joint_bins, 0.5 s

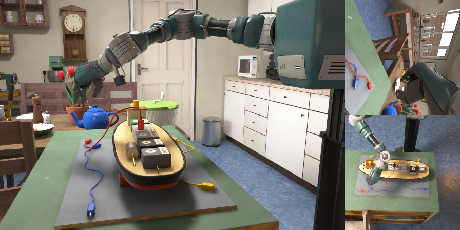R joints 102 37 -115 94 39 -76 45, 671 -238 1023, 15 -70 -70, 98 17 3, 13, tips 15 27 124, 15 67 126, 7 43 74, -10 40 66, -22 39 60. Torso joints 715. Camera 496 734 1136, -11 -98 -19, -99 11 0

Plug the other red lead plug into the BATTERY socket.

88 100 130 39 143 134 144 35 128 128 128 128 128 128 128 128 128 128 128 128 128 128 128 127
